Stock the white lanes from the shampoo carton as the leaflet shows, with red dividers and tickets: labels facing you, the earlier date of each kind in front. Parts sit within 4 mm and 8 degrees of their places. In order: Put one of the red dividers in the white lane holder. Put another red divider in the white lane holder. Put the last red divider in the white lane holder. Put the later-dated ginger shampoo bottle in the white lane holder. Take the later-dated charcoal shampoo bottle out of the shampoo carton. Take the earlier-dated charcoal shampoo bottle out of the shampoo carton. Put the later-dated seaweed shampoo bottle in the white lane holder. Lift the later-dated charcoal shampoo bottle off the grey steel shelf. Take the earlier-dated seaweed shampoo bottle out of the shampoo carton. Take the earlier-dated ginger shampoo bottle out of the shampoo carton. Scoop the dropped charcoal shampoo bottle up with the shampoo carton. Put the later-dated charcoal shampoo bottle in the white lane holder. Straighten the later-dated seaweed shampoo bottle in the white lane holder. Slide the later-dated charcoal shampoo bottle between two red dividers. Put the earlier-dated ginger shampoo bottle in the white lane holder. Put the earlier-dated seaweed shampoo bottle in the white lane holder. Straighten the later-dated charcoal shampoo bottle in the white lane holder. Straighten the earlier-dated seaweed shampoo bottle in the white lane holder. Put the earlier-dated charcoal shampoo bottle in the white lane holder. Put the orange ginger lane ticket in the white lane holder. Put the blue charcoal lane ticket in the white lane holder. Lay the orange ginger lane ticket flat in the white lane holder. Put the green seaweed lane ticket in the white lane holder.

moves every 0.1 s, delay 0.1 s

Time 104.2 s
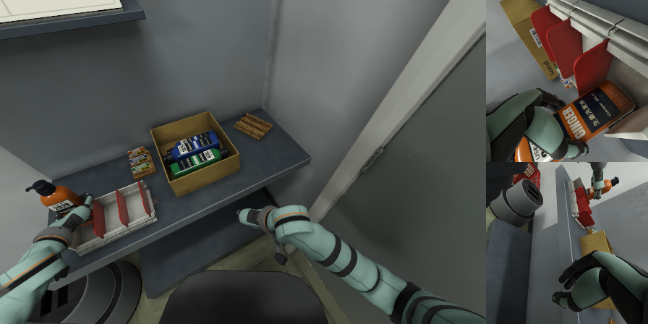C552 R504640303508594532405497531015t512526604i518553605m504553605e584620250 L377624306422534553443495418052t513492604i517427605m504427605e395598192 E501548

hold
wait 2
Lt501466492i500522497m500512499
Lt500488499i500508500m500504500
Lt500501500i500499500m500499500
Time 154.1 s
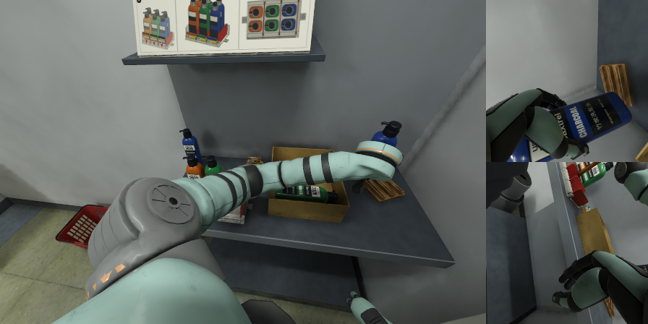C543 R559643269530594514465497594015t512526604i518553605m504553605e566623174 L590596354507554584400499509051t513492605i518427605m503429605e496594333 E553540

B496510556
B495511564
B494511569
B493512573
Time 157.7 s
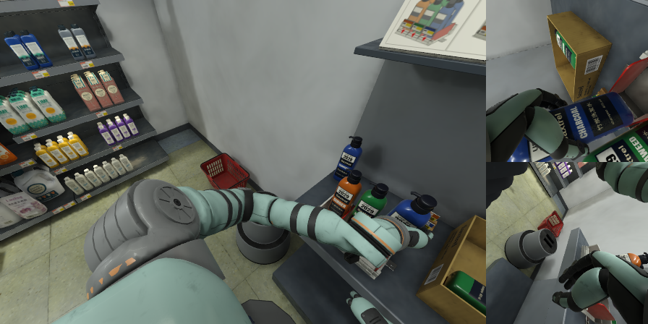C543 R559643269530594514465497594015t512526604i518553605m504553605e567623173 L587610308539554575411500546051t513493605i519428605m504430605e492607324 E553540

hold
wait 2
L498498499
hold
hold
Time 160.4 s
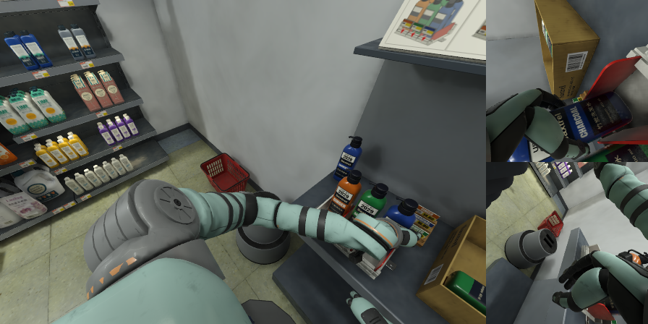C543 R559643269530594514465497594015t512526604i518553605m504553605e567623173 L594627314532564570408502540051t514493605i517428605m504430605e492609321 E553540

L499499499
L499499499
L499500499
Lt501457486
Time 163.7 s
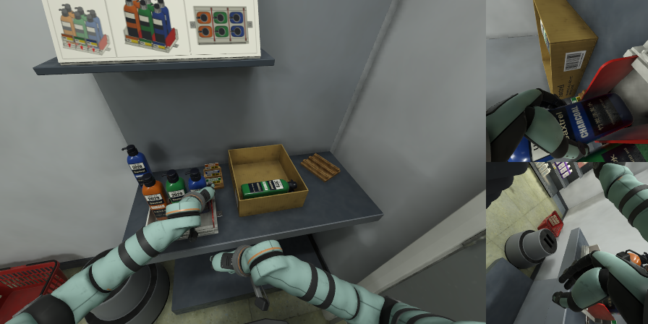C542 R488643300500594533401497510015t512526604i518553605m504553605e578623265 L463628351451565558425502434052t513493605i518427605m504430605e413609263 E489538

L503498495t500505500i500497500m500497500
L505497493t500500499i500501500m500501500
L510495487t500499500i500501500m500501500
L513494482t500503500i500497500m500497500
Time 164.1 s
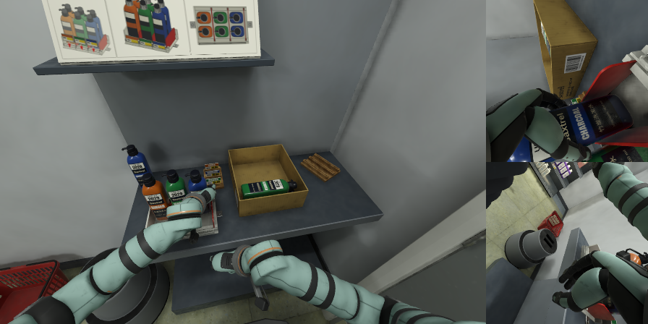C542 R488643300500594533401497510015t512526604i518553605m504553605e578623265 L464628349451565559425502434059t513498604i518425605m503427605e413610262 E489538

L511495479500501499500t500504500m501495500
L505499476501503499500t500499500i500504500m500503500e492505488
L494505469501504499500t500499500i500505500e481504479
L484510463501504499500i500505500e473505468
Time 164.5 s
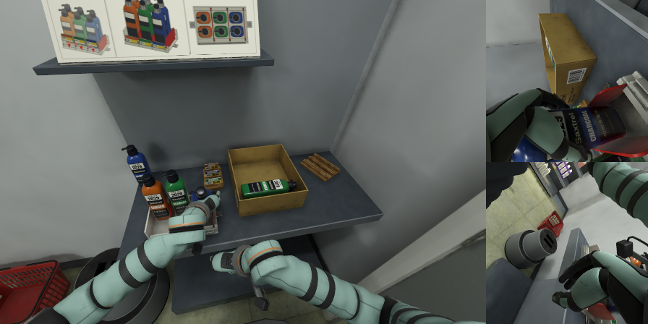C542 R488643300500594533401497510015t512526604i518553605m504553605e577623265 L468627340453565560423503436064t513500604i518423605m504425606e413613258 E489538

L476515457501503499500i500505500m500500499e468503459
L471520455t500488500i500507500m501507499
L466525457500499501500t501471498i499523499m501520499
L461528458t503458490i498537496m502536498
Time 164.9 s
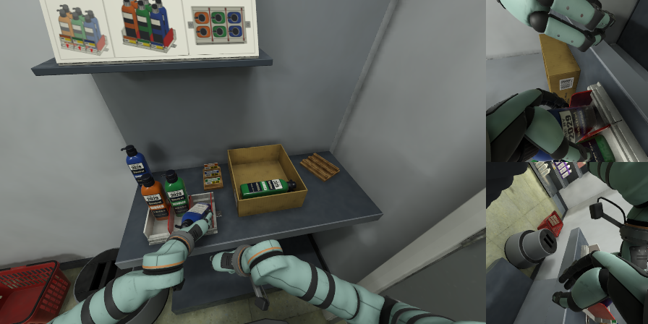C542 R488643300500594533401496510015t512526604i518553605m504553605e576623265 L461632323458564564420507441072t513497604i519417604m502407603e400615241 E489538

L456530458499496501500t503464489i497535495m500543500
R494498498 L461530458499494500500t503474488i499519494m498530496
L471529462498495501500t498528506i500482504m499496502e488490460
L478526467498497501500m499489503e488488467
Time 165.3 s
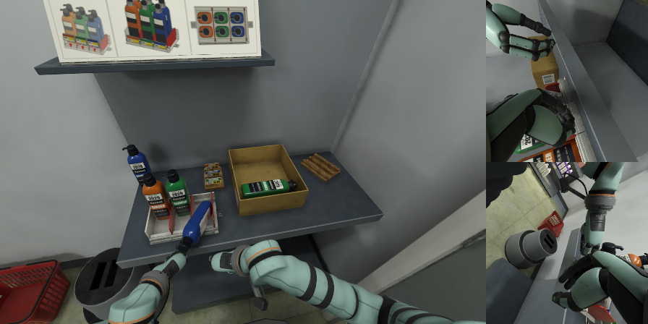C542 R489643300501594533401497510015t512526604i518553605m504553605e579623265 L448646305454564562422505437000t515458597i517451601m504442602e392612219 E489538

L483519476498498501500e491489474
L488513484e495493483
L493506491e498496492
R500498500499501500500t500497500i500503500m500504500 Le499499498
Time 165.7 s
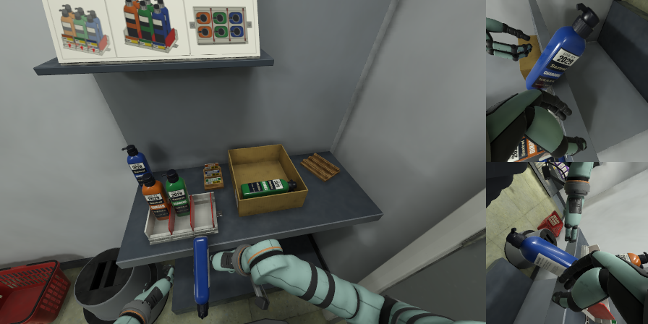C542 R488643301500594533401497510015t512526604i518553605m504553605e577623265 L438655293452565559424503435043t513488604i517433606m503432605e386607207 E489538

R504494506497504503500t500491500i500508500m500509500
R509490514495507506500t500486500i500513500m500514500
R515484523492511509500t500483500i500517500m500517500 L501498500
R519480530489515513500t500481500i500518500m500518500
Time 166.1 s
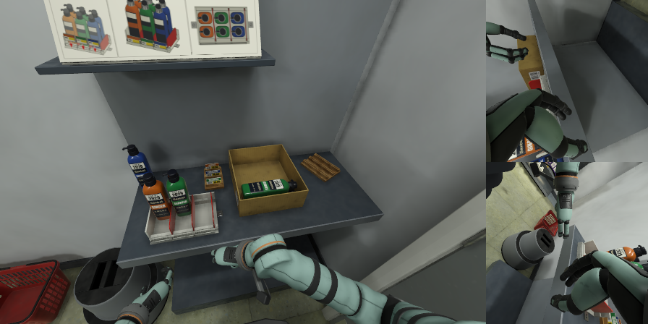C542 R490641304498596529401493516029t512519605i518561605m504561606e580622266 L438656293452565559424503435045t513490604i517432606m503432605e387607207 E489538

R521478535486517515500i500513500m500513500
R523477537485519516500
R524477538485519517500
R524479538485519517500
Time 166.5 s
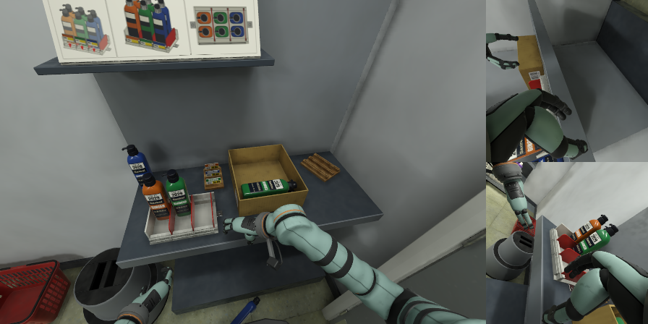C542 R498632318482598511412479543065t512501605i518578605m504578606e585619268 L437656293452565559424503435045t513490604i517432606m503432605e387607207 E489538

R524480539484519517500e505495505
R525482540484519516500e503495507
R526485541484519514500e503494510
R528487542483519513500e502492513
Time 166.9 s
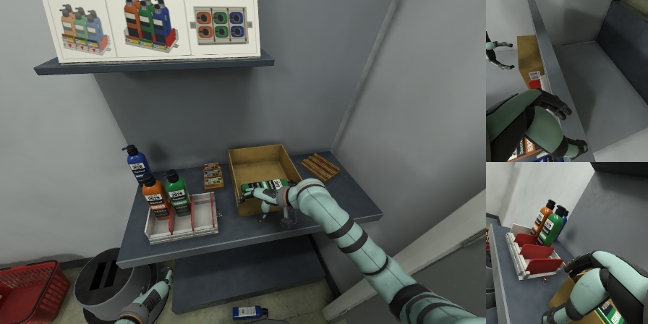C542 R508624335458591496435474571067t512499605i518579605m504579606e589616271 L437656293452565559424503435045t513490604i517432606m503432605e387607207 E489538

R529491543482520510500
R531495543482520506500
R530499538484518502500
R526503531487516500500
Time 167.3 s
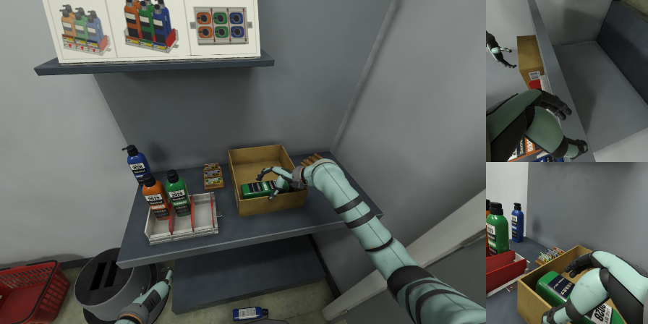C542 R521620355441580487463489592067t512499605i518579605m504579606e590611279 L437656293452565559424503435045t513490604i517432606m503432605e387607207 E489538

R517507521491512499500
R508508511494507498500
R503504503
hold
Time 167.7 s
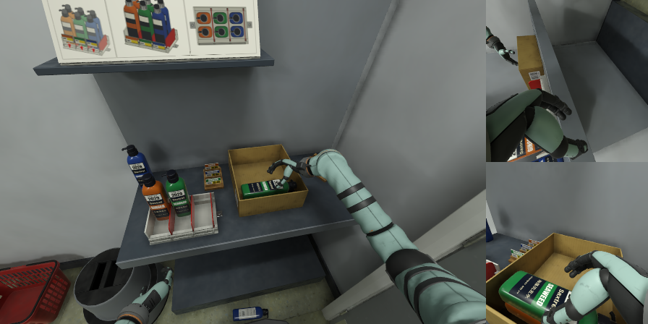C542 R529622365439578485480504598067t512499605i518579605m504579606e590607284 L437656293451565559424503435045t513490604i517432606m503432605e387607207 E489538

R500500499
R500499499500500500500
hold
hold
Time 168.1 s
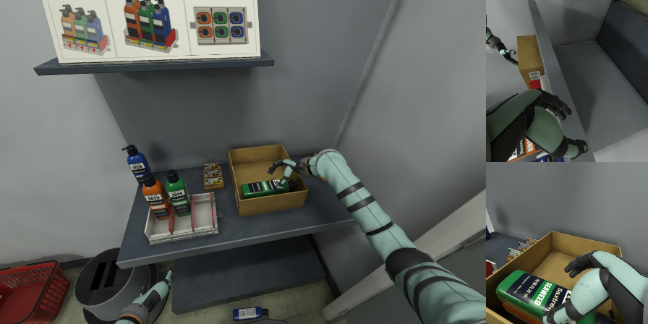C542 R529623365439578484481505598067t512499605i518579605m504579606e590607284 L437656293451565559424503435045t513490604i517432606m503432605e387607207 E489538

hold
R499499499
L500499500
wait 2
R499500499
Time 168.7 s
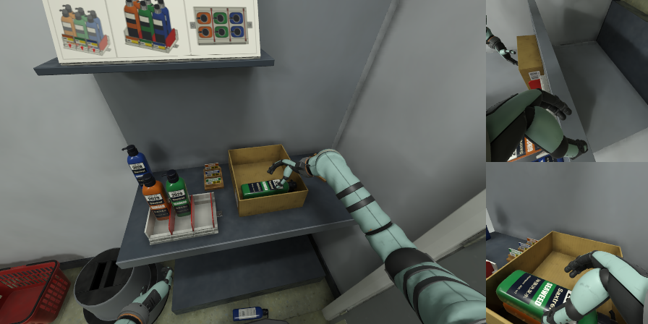C542 R529623365439578485481505598067t512499605i518579605m504579606e590607284 L437656293452565559424503435045t513490604i517432606m503432605e387607207 E489538

R496506497501500501500
R494514495
R491519495e489512493
R489520496t500502500i500497500m500498500
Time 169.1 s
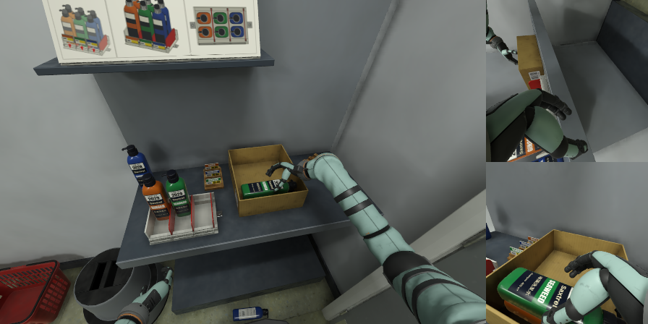C542 R527627364439577485481504598067t512499605i518579605m504579606e589609283 L437656293452565559424503435045t513490604i517432606m503432605e387607207 E489538

R490517497t500504500i500495500m500495500
R494511498t500504500
R497505498t500504500i500495500m500495500
Rt500504500i500495500m500495500
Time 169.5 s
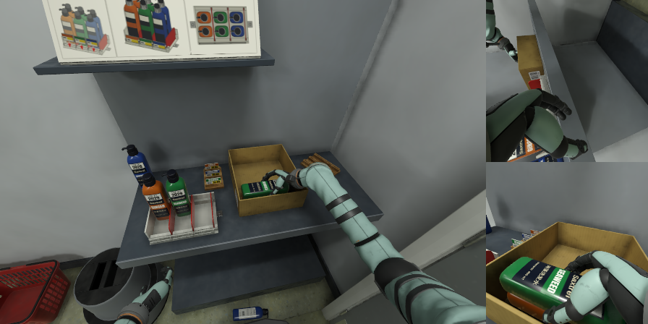C542 R523634363439578485481504598060t512502605i518575605m504575606e585613281 L437656293452565559424503435045t513490604i517432606m503432605e387607207 E489538

Rt500504500i500495500m500495500
Rt501500500i499500500m500500499
Rt501516500i499490500m500495499
Rt502533494i499480497m500490498
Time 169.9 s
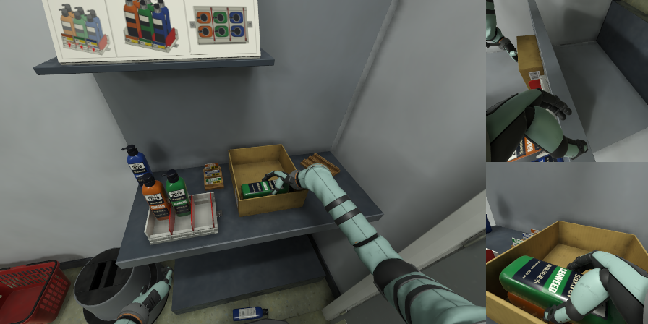C542 R523635363439578485481504598055t512504604i518572605m504572606e584613281 L437656293452565559424503435045t513490604i517432606m503432605e387607207 E489538

Rt504545488i500472494m500485497
hold
Rt504543486i499470492m500483496
hold
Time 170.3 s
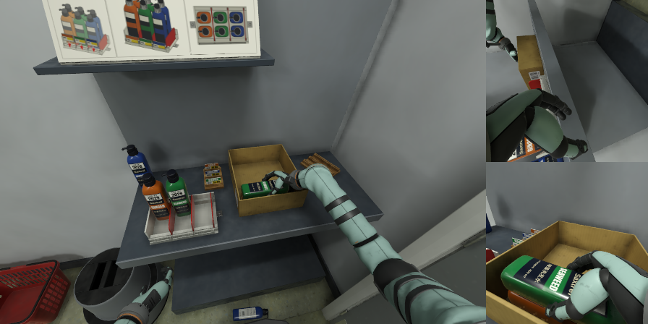C542 R523635363439578485481504598049t513508605i518570605m504571605e584613281 L437656293452565559424503435045t513490604i517432606m503432605e387607207 E489538

R500497499i499470492
R501490499
R501480499500499500500
R501468499500497501500
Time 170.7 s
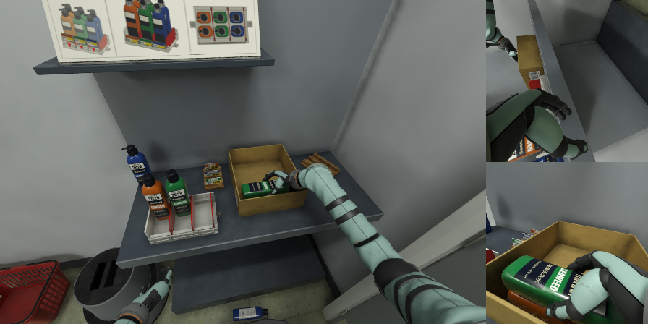C542 R523634363439578485481504598049t512509605i517570605m503571605e585613281 L437656293452565559424503435045t513490604i517432606m503432605e387607207 E489538

R505458498498493501500
R515453495497486500500
R524452491497479500500e519469520
R532453489501475498500
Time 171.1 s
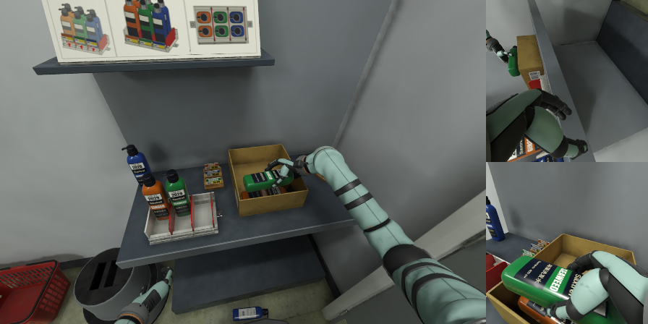C542 R526618362441577476470506595049t512509605i517570605m503571605e591605287 L437656293452565559424503435045t513490604i517432606m503432605e387607207 E489538

R536455487505473496500
R536459487510473495500
R535464488515475494500
R533471490518477494500
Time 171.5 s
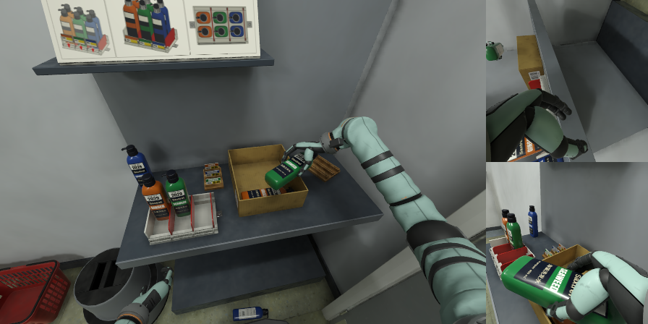C542 R541600356458582462436503577049t512508605i517570605m503571605e600591292 L437656293451565559424502435045t513490604i517432606m503432605e386607206 E489538

R530477492521478493500
R528484494524480492500e507497495
R527489496525483492500
R526494498526485492500
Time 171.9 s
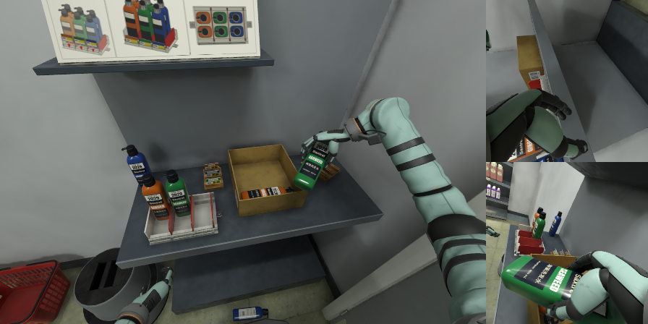C542 R555591353477595480414490551049t512508605i517570605m503571605e605586291 L437656293451565559424502435045t513490604i517432606m503432605e386607207 E489538

R525500500527487492500
R524505502528489491500
R525508505528491490500e490527486
R526512508528493489500
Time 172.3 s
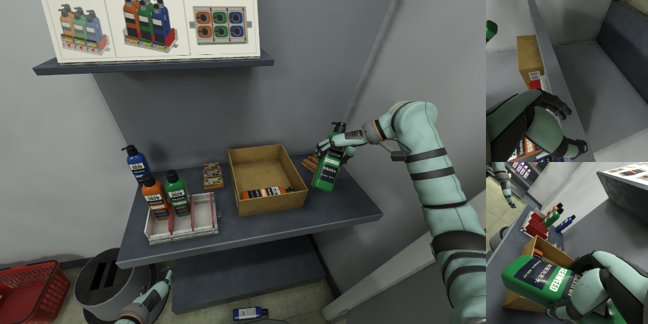C542 R567592355490598517405486527049t512508605i517570605m503570605e606592285 L437656293451565559424502435045t513490604i517432606m503432605e386607207 E489538

R527517511528496488500
R529521514526499488500
R532524516524502488500
R535527519520505488500e470526492
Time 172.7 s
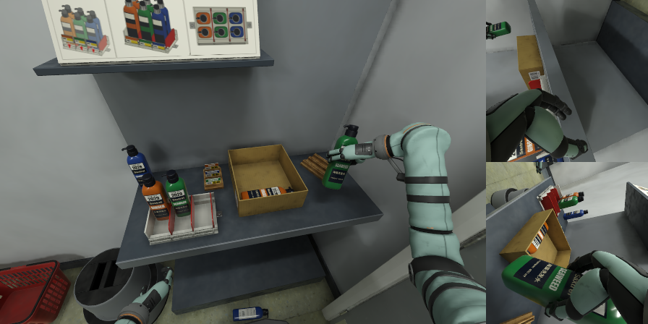C542 R580600362503583556401493516049t513508605i517570605m503570605e597606279 L437656293451565559424502435045t513490604i517432606m503432605e386607207 E489538

R537529520516509490500
R537529520512512493500
R534526519508513496500t501542486
R524520514504511498500
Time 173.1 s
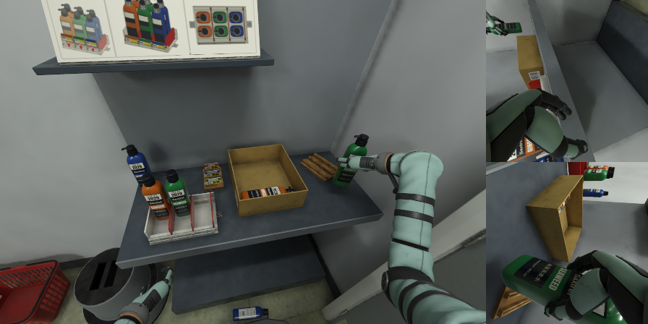C542 R597612372521565573404502527049t514508605i518570605m503570605e587614277 L437656293451565559424502435045t513490604i517432606m503432605e386607207 E489538

R514514508501509500500
R505506503
hold
hold
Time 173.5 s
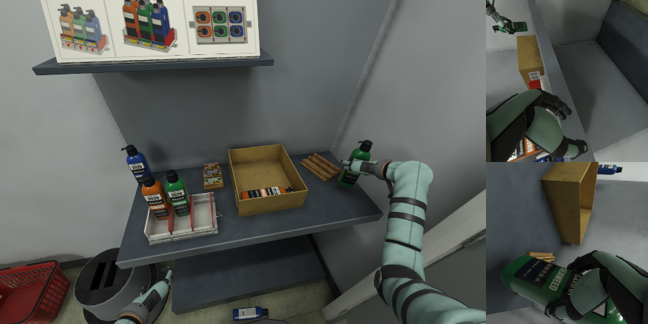C542 R605620377530563571408501538049t513508605i518570605m503570605e584615277 L437656293451565559424502435045t513490604i517432606m503432605e386607206 E489538

hold
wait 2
R499497499
hold
hold
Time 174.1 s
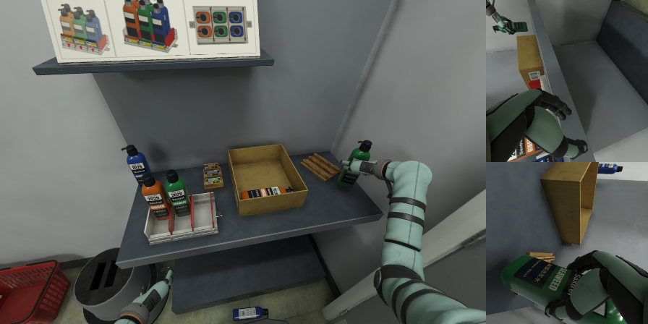C542 R605620377531563571408501538049t513508605i518570605m503570605e584615278 L437656293451565559424502435045t513490604i517432606m503432605e386607207 E489538

R500501502500501500500t500542486m501484497e495500504
R500506505
R500509503
R500510500
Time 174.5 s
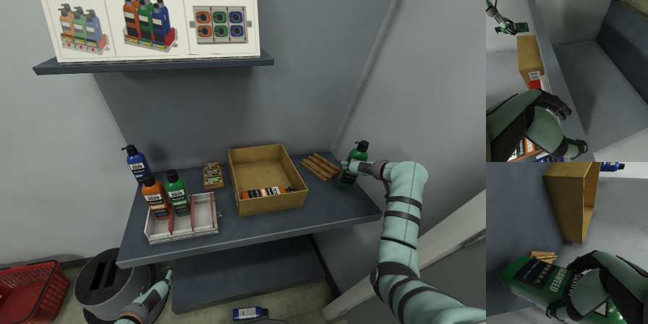C542 R605623379531563571408501539049t511508605i518569605m504571606e583615279 L437655293451565559424502435045t513490604i517432606m503432605e386607207 E489538

R500508499
R500505498
R499501498t505542486m499483496
hold
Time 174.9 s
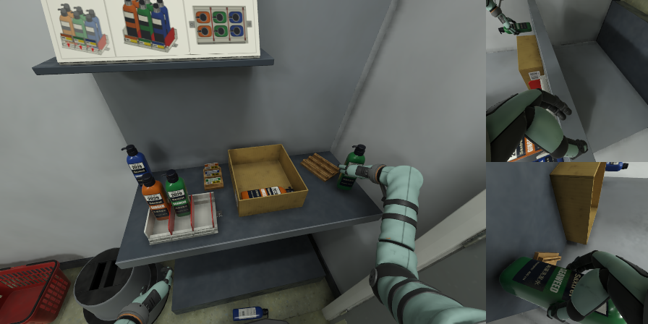C542 R605627379531563571408501539049t510508605i518569605m505571606e582615278 L437655293451565559424502435045t513490604i517432606m503432605e386607207 E489538

hold
hold
R500498499t501523497i500485498m500491499
Rt499500500i501500500m501500500
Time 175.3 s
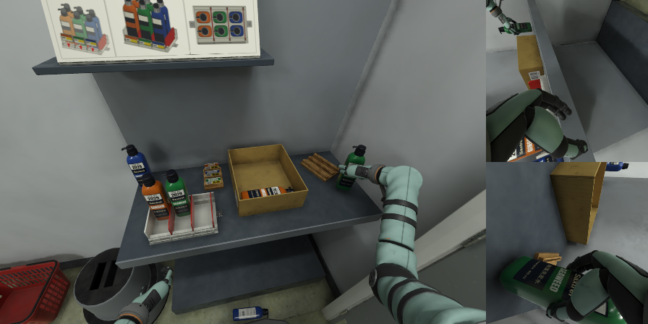C542 R605627379531563571408501539049t511508605i518569605m504571605e582615278 L437655293451565559424502435045t513490604i517432606m503432605e386607207 E489538

Rt499499500i500501500m500501500
Rm500501500
Rt501507500i499497500m499498499
Rt503525497i499485499m499492499
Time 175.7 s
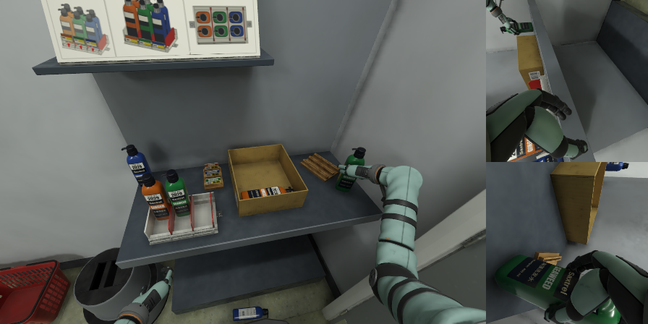C542 R605627379531563571408501539055t511504605i518572605m504573606e582615278 L437655293451565559424502435045t513490604i517432606m503432605e386607207 E489538

Rt504540490i499475495m500486497
Rt501520498i499488499m500494499
R499498498t499498500i500501500m500501500
Rt499496500i500503500m500503500
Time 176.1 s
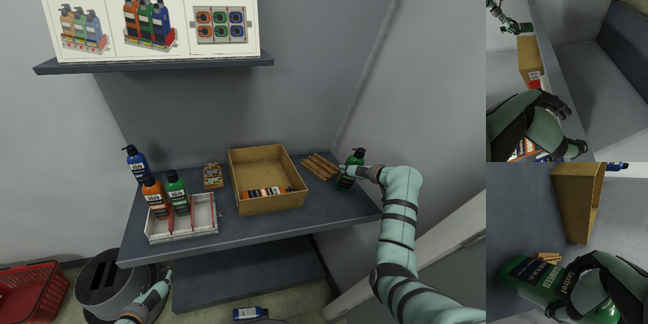C542 R605627379531563571408502539051t512507605i518570605m504571605e582615279 L437656293451565559424502435045t513490604i517432606m503432605e386607207 E489538

hold
R499498499i500501500
hold
hold
Rt500501500
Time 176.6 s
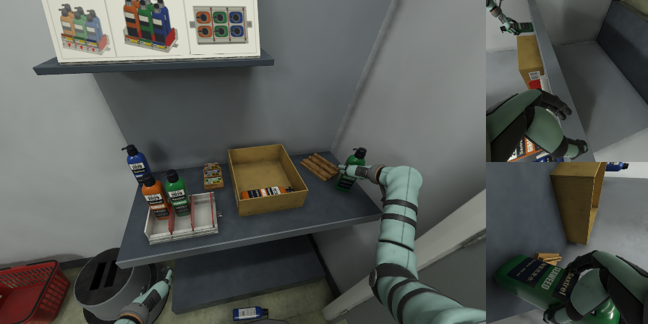C542 R605627379531563571408501539058t512503605i518573605m504574605e582615278 L437656293451565559424503435045t513490604i517432606m503432605e386607207 E489538

R499498498
hold
R498497495t500502500
R496496490
R493494483t499500500i500502500m500502500
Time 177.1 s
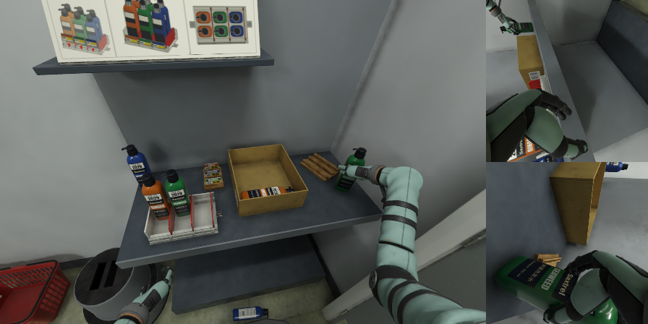C542 R604627377531563571408501539057t512503605i518573605m504574605e582616278 L437656293451565559424502435045t513490604i517432606m503432605e386607207 E489538

R489491475e494511481
R483490472498499503500t500499500i500503500e494510482
R476488478494497510500e499505490
R469488486488497517500t501495500i500506500m500505500e502499502
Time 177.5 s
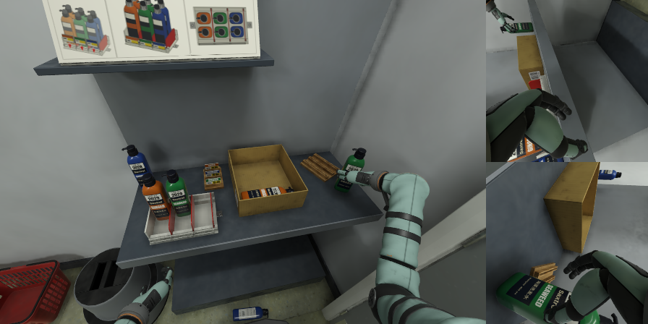C542 R598624368528566570408499538060t511503605i518575605m504575605e580620271 L437656293451565559424503435045t513490604i517432606m503432605e387607207 E489538

R463488494483499522500t501495500
R461487499480502524500
R462488500478505523500m500502500
R463489500476507520500
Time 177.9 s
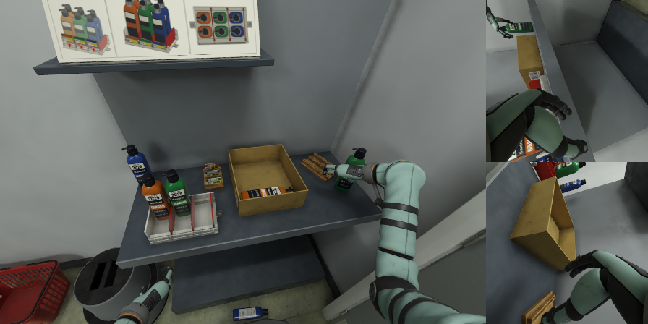C542 R581620365504587550412480543069t512498605i518581605m504580605e581618274 L437656293451565559424502435045t513490604i517432606m503432605e386607207 E489538

R463489500475508518500e499489520
R462491501474510515500e495489521
R460493502473512512500e494488521 L500499499
R458496504473514509500e491488521
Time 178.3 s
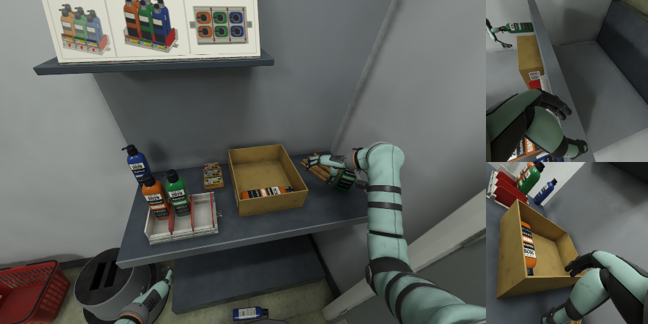C542 R564617364485598514425480563070t512498605i518581605m504581605e581614282 L437656293451565559424503435045t513490604i517432606m503432605e386607207 E489538

R455498505473516506500e486488522
R453500506475519502500e481489522
R452503508477521498500e476489522
R453506508480522495500e473489520
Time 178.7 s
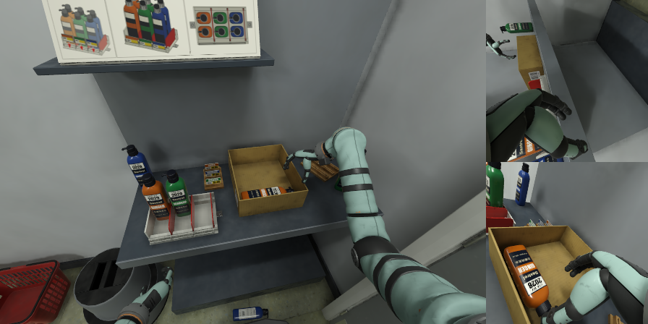C542 R544617366479595479445506583070t512498605i518581605m504581605e575608291 L437656293451565559424503435045t513490604i517432606m503431605e387607207 E489538

R456508508484522492500e471489517
R465509506488520491500
R478508502493515492500
R490506499498509494500
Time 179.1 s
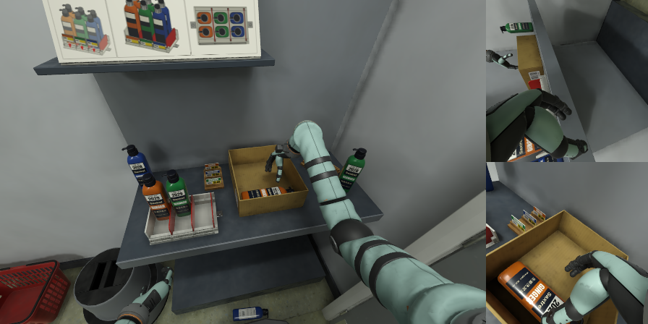C542 R527621369481591464475531592070t512498605i518581605m504581605e564604299 L438656293452565559424503435045t513490604i517432606m503432605e387607207 E489538

R497502499
hold
hold
hold
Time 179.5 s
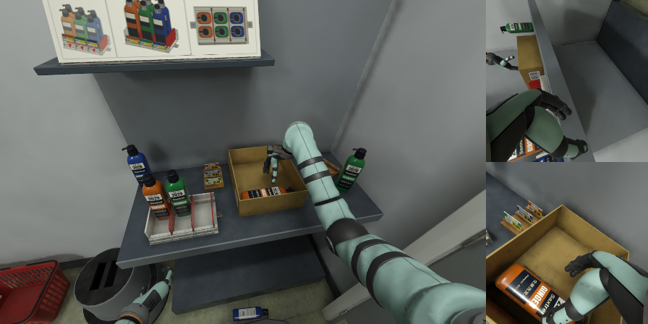C542 R525623369482592464481533593070t512498605i518581605m504581605e561604300 L437656293452565559424503435045t513490604i517432606m503432605e387607207 E489538

hold
hold
R501499499499500500500
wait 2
R500509496
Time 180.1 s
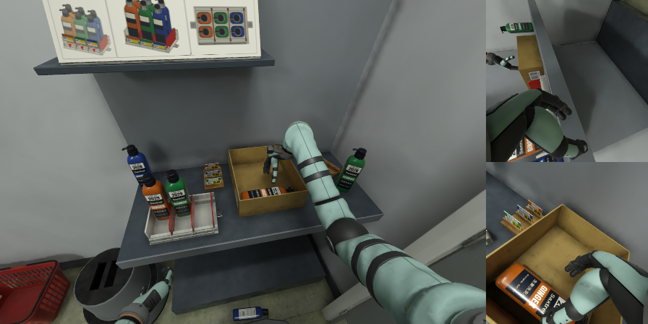C542 R525623369482591463481534592070t512498605i518581605m504581605e561603300 L438656293452565559424503435045t513490604i517432606m503432605e387607207 E489538

R499520493
R498526492
R498528491
R497529491
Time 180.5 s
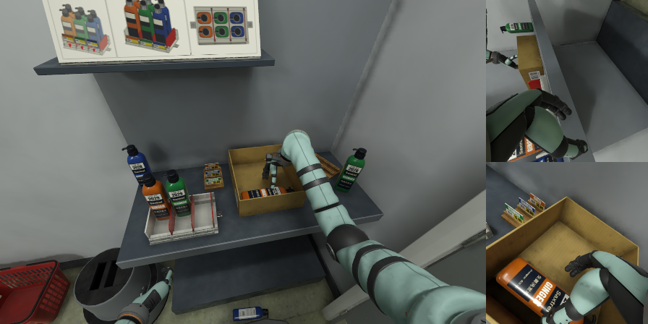C542 R524631367483591463481534592070t512498605i518581605m504581605e561607296 L438656293452565559424503435045t513490604i517432606m503432605e387607207 E489538

R497528492t500503500i500497500m500497500
R497522493t500505500i500495500m500495500
R498515495
R500507497t500504500i500495500m500495500
